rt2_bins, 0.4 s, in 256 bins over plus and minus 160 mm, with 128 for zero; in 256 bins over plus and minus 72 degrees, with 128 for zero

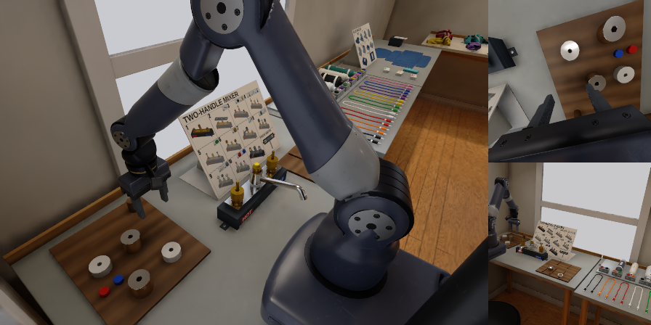R 519 127 136, 0 0 -100, 0 100 0, 64. Base. Camera 56 388 655, 45 -65 -61, -81 -59 3

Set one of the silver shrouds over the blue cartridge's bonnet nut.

0 148 176 97 128 128 128 107 128 128 128
